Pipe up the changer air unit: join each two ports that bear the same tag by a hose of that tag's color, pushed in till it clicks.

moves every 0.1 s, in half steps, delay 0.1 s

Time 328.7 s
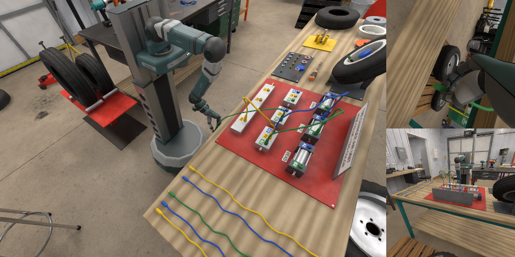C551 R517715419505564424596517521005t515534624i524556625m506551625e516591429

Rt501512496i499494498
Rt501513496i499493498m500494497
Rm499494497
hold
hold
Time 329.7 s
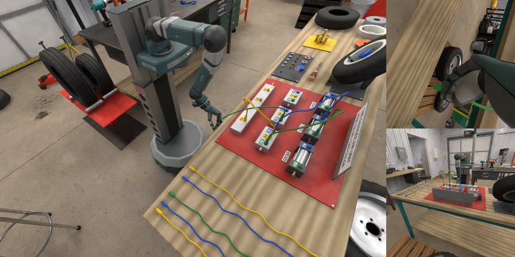C551 R518704419501568427595522522004t514534624i524556626m506551625e515576429

R501384498517500523500t503519494i498491497m499491496
R500384497517500523500t503521493i497490496m499491495
R501384496516502521500t503522492i497489496m499490495
R502384494516502519500t503522492
R506384490513502516500
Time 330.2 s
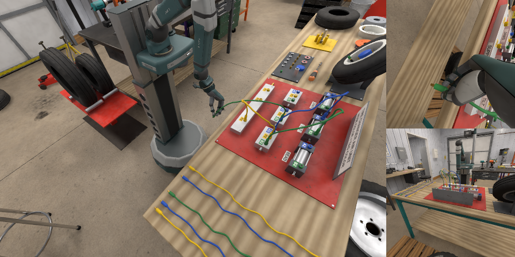C551 R518674419487577438589537527003t514535624i524556626m505550625e501533441

R513386482508502509500
R518390476502502501500
R526394467495504493500
R531398461490504487500
R536404455486506480500t503519494i498489496m501492496
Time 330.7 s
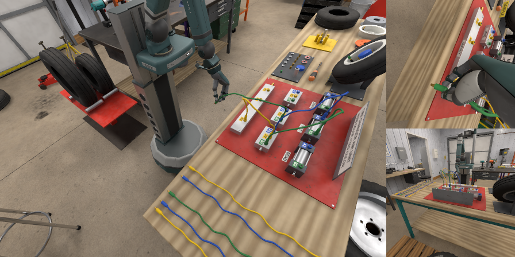C551 R521645415482579442588540527002t514536624i524556626m504549625e478510458

R540408450481506476500t502515495i499491497m501494497
R544412446481504476500t502516495
R548418444481504476500i498490496m500493496
R554424441483504477500
R556430437483502480500
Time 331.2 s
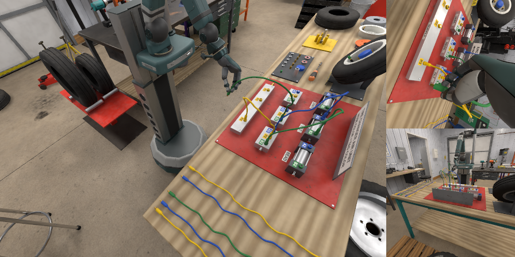C551 R533621402494572431595524518002t515535625i525556626m506550625e467505466

R562438434485502484500
R567446431488502487500t502519493i497490496m498491495
R572452428491502489500t503521492i497489496
R574458426492502491500t503523491i497488495m499490494
R577466426494502492500
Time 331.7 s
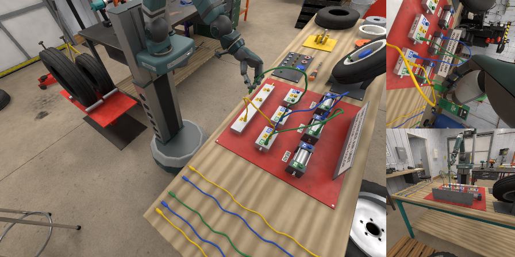C551 R550605384502564423598513513002t514535625i524556626m505549625e471507462

R578472424494500492500
R578484422494500495500
R577496419494500495500
R575514419495502496500
R570532421497502495500
